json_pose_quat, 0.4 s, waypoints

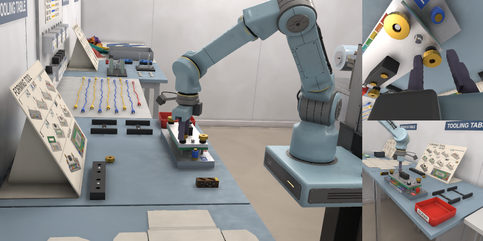R 502 42 92, 0 0 -100, 47 88 0, 35. Base. Camera 748 1255 480, -18 -94 -27, -98 17 7
{"arm": {"position": [0.502, 0.042, 0.092], "rotation": [0.003, -0.240, -0.971, -0.001], "gripper": 0.035}, "base": [0.000, 0.000, 0.000]}

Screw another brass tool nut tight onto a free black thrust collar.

{"arm": {"position": [0.517, 0.038, 0.092], "rotation": [0.001, 0.211, -0.978, -0.002]}}
